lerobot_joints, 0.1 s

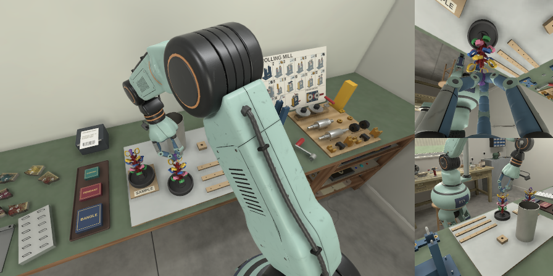R joints -4 30 89 -7 74 105, 446 7 196, -35 -13 -93, -11 -98 18, 0, tips 0 -8 146, 5 3 146, -6 4 146. Torso joints 285. Base. Camera 37 164 736, 56 -40 -73, -58 -82 0
{"j1.pos": -4.1, "j2.pos": 30.1, "j3.pos": 89.3, "j4.pos": -6.6, "j5.pos": 74.4, "j6.pos": 105.3, "grip.pos": 0, "thumb_x.pos": 0.0, "thumb_y.pos": -8.0, "thumb_z.pos": 145.8, "index_x.pos": 5.5, "index_y.pos": 3.4, "index_z.pos": 146.0, "middle_x.pos": -6.1, "middle_y.pos": 4.0, "middle_z.pos": 146.0, "t1.pos": 284.6, "forward.pos": 0.0, "left.pos": 0.0, "turn_left.pos": 0.0}

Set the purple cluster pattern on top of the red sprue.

{"j1.pos": -4.2, "j2.pos": 30.5, "j3.pos": 90.2, "j4.pos": -6.5, "j5.pos": 73.0, "j6.pos": 105.5, "grip.pos": 0, "thumb_x.pos": 0.0, "thumb_y.pos": -0.7, "thumb_z.pos": 141.6, "index_x.pos": -5.2, "index_y.pos": -2.5, "index_z.pos": 139.2, "middle_x.pos": 4.7, "middle_y.pos": -2.8, "middle_z.pos": 139.2, "t1.pos": 284.6, "forward.pos": 0.0, "left.pos": 0.0, "turn_left.pos": 0.0}
